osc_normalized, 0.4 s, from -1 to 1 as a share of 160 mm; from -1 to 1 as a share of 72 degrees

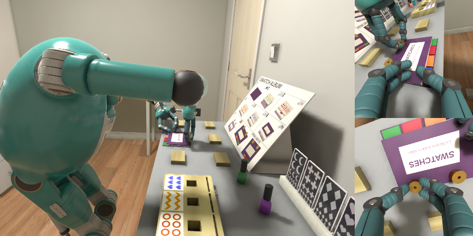R 460 -15 31, 0 -2 -100, 37 93 -1, 16, tips 0 -17 144, 12 17 147, -12 16 146. L 399 99 28, 27 -86 -43, -92 -11 -36, 7, tips 0 13 145, 12 -12 146, -12 -12 147. Base. Camera 294 -836 388, 13 94 -31, 99 -13 3

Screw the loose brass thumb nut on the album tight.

[-0.014, 0.007, 0.001, -0.005, -0.007, -0.587, 0.98, 0.000, -0.011, 0.004, 0.000, 0.007, 0.004, 0.000, 0.000, 0.001, 0.000, 0.000, 0.000, 0.000, 0.000, 0.000, 0.78, 0.000, -0.008, 0.003, 0.000, 0.000, 0.000, 0.000, 0.000, 0.000, 0.000, 0.000, 0.000]
